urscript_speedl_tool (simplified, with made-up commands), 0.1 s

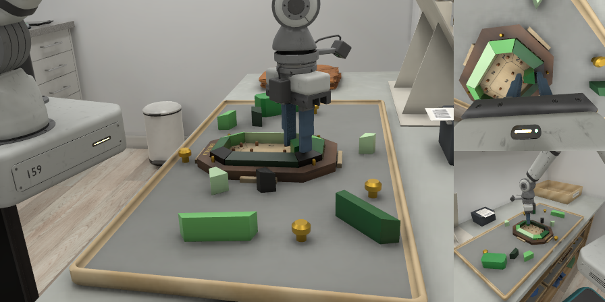R 101 279 760, 0 100 0, 51 0 -86, 31. Camera 340, -2 35 93, 100 7 0

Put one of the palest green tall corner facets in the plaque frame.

speedl(in_tool([0.015, 0.000, -0.080, 0.00, 0.00, 0.00]), a=5)
rq_move(172)
